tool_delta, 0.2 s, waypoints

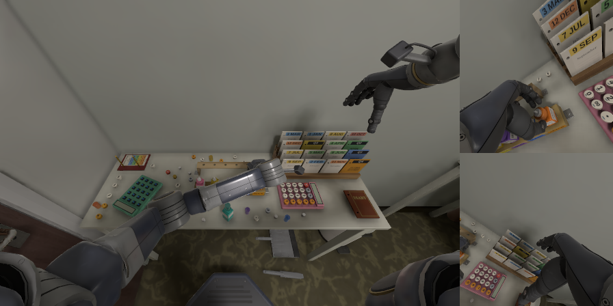R 341 259 371, 0 100 0, 0 0 100, 96, tips 15 -12 123, 21 106 124, 4 106 125, -13 107 122, -28 104 102. L 126 594 388, 1 100 0, 8 0 -100, 32, tips 15 -23 124, 24 -70 126, 7 -71 125, -10 -40 66, -21 -39 59. Base. Head 0 48. Camera 693, 0 74 67, 100 0 0

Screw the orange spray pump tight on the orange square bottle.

R500500500500500500500 L500500500501499448499t500500500i500501500m500500500r500500500l499500500 B500500500 E500500
